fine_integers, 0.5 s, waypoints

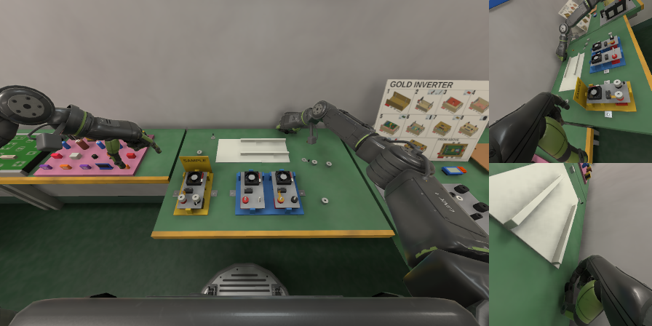R 716 -201 -2, 48 -13 -87, 26 97 0, 7, tips 17 30 106, 18 61 108, 6 44 73, -10 40 65, -21 39 59. L 419 304 146, 0 0 -100, -58 82 0, 59, tips 15 4 124, 15 -97 125, 7 -44 74, -10 -40 66, -21 -39 59. Base. Head 0 50. Camera 100 1 501, 64 0 -77, 0 -100 0
71555,-20131,-198,3384,26006,-881,689,1750,3028,10598,1798,6079,10782,613,4356,7340,-951,4007,6525,-2104,3915,5901,41890,30403,14627,9536,-29926,46,5907,1456,352,12413,1484,-9735,12513,658,-4374,7407,-1008,-4020,6574,-2137,-3907,5932,0,0,0,-15,8724

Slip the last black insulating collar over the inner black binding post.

71551,-20160,-192,3383,26007,-877,0,1750,3528,10398,1897,5479,10483,620,4362,6730,-942,4000,5950,-2059,3919,5450,41893,30381,14633,9534,-29925,45,5942,1474,425,12409,1485,-9728,12514,660,-4381,7359,-1012,-4028,6571,-2107,-3900,5938,3,-13,-6,-20,8724
